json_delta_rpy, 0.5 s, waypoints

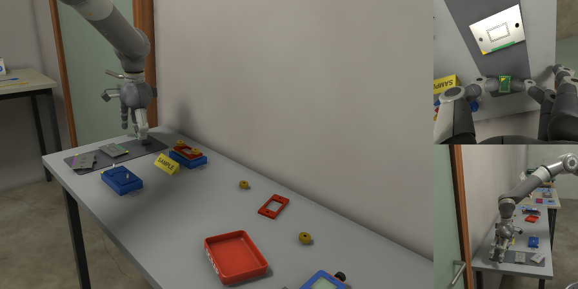R 583 506 45, 2 1 -100, 2 100 1, 18, tips 0 -23 158, 30 101 173, 0 18 160, -30 101 173. Camera 375 -474 457, 41 82 -41, 90 -43 4

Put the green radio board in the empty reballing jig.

{"arm": {"position": {"x": -3.8, "y": -4.8, "z": 20.5}, "rotation": {"roll": -0.2, "pitch": 1.4, "yaw": -1.6}, "grip": 0.03, "thumb": {"thumb_x": 0.0, "thumb_y": 3.3, "thumb_z": -1.2}, "index": {"index_x": 0.0, "index_y": -0.2, "index_z": 0.1}, "middle": {"middle_x": 0.0, "middle_y": -6.1, "middle_z": -2.5}, "ring": {"ring_x": 0.0, "ring_y": -0.2, "ring_z": 0.1}}}
